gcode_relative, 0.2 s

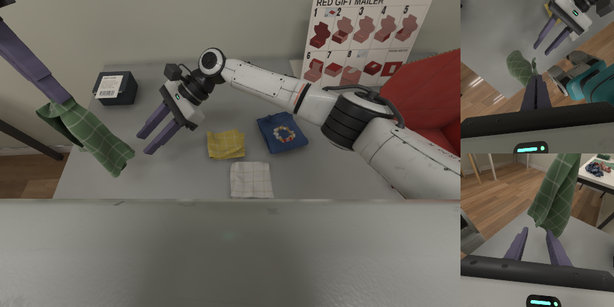R 388 220 151, -44 72 -53, 85 52 0, 44. L 380 307 324, -23 -20 -95, -34 -90 27, 2. Base. Head 0 62. Camera 134 0 565, 47 0 -88, 0 -100 0

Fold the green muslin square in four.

T1 G91 G1 X-5.1 Y11.9 Z-1.0
T2 G91 G1 X0.0 Y0.0 Z0.0 A0.0 B0.0 C0.0 S1.3
